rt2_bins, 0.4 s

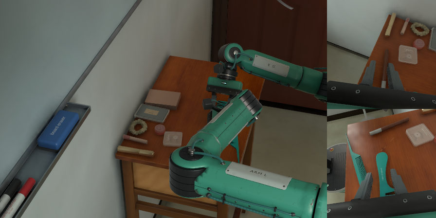R 510 -331 43, 1 67 -74, 100 -1 0, 40. L 543 -145 75, 67 14 -73, 21 -98 0, 26. Camera 243 1050 1191, 25 -74 -62, -95 -30 -2

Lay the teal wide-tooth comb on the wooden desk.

0 127 130 109 128 128 128 163 99 151 164 128 128 128 195
